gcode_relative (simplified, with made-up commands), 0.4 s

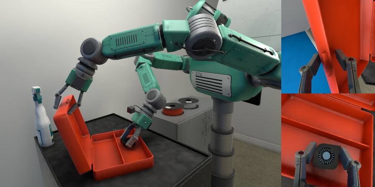R 581 89 988, 69 10 -72, 14 -99 0, 54. L 791 131 1177, 57 0 -82, -82 0 -57, 35. Base. Camera 700 733 1340, -28 -93 -23, -95 30 -6

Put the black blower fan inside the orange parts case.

T1 G91 G1 X0.0 Y0.0 Z-5.8 A-0.1 B0.1 C-0.2 S65.1
T2 G91 G1 X0.0 Y0.0 Z0.0 A0.0 B0.0 C0.0 S34.6
